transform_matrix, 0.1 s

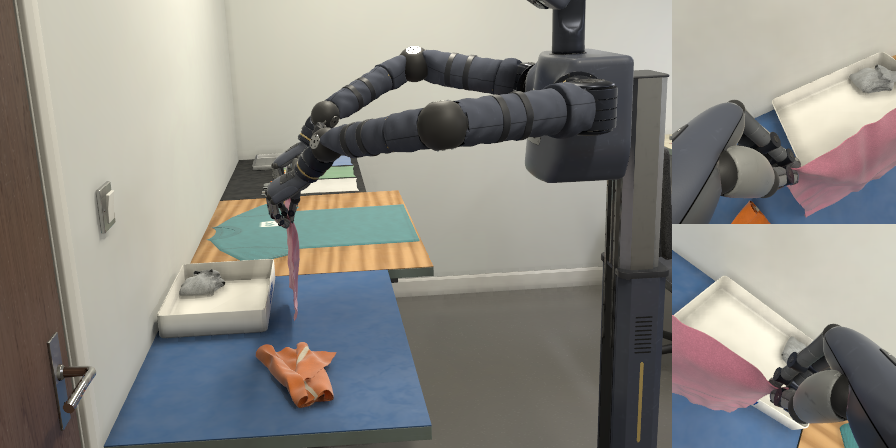R 704 -175 285, 0 7 -100, 100 8 0, 0, tips 15 44 124, 22 53 126, 4 46 125, -12 47 121, -28 49 109. L 697 53 286, -1 -37 -93, -100 2 0, 0, tips 13 -40 126, 21 -48 125, 4 -47 125, -12 -47 121, -27 -49 109. Base. Camera 556 1844 748, 2 -97 -26, -100 0 -6
right matrix: -0.081 0.997 -0.003 0.704 0.994 0.081 0.074 -0.175 0.074 0.003 -0.997 0.285; gripper: 0.000; thumb: 0.015 0.044 0.124; index: 0.022 0.053 0.126; middle: 0.004 0.046 0.125; ring: -0.012 0.047 0.121; little: -0.028 0.049 0.109
left matrix: -0.023 -1.000 -0.007 0.697 -0.928 0.024 -0.371 0.053 0.371 -0.002 -0.929 0.286; gripper: 0.000; thumb: 0.013 -0.040 0.126; index: 0.021 -0.048 0.125; middle: 0.004 -0.047 0.125; ring: -0.012 -0.047 0.121; little: -0.027 -0.049 0.109
base: 0.000 0.000 0.000

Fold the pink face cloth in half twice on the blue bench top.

right matrix: -0.081 0.997 -0.004 0.696 0.994 0.081 0.073 -0.175 0.073 0.002 -0.997 0.268; thumb: 0.016 0.061 0.117; index: 0.020 0.037 0.120; middle: 0.005 0.043 0.123
left matrix: -0.023 -1.000 -0.008 0.689 -0.928 0.024 -0.371 0.053 0.371 -0.001 -0.929 0.270; thumb: 0.017 -0.062 0.117; index: 0.020 -0.038 0.121; middle: 0.004 -0.042 0.122
